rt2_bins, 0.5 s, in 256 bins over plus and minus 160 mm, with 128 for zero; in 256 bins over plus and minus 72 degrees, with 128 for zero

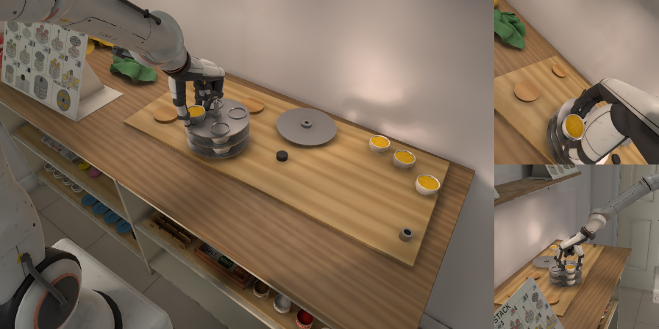R 603 176 974, 1 0 -100, 98 18 1, 59, tips 22 26 177, 34 107 178, 9 106 177, -14 59 83, -31 57 75. Base. Camera 55 -348 1514, 60 39 -70, 55 -83 1

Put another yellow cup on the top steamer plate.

0 130 125 149 128 128 128 142 128 128 128 128 128 128 128 128 129 128 127 135 128 127 133 128 128 128
